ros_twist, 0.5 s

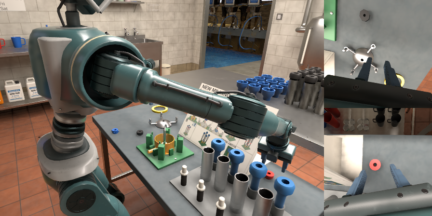R 592 -392 75, 36 11 -93, 27 -96 -1, 60. L 440 280 134, 0 0 -100, -5 100 0, 32. Base. Camera -132 -722 601, 50 76 -40, 84 -55 1

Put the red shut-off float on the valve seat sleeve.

right_twist: {linear: {x: 0.024, y: 0.024, z: -0.049}, angular: {x: 0.02, y: -0.08, z: 0.44}}
right_gripper: {position: 0.060}
left_twist: {linear: {x: 0.000, y: 0.000, z: 0.000}, angular: {x: 0.00, y: 0.00, z: 0.00}}
left_gripper: {position: 0.032}
cmd_vel: {linear: {x: 0.000, y: 0.000}, angular: {z: 0.000}}
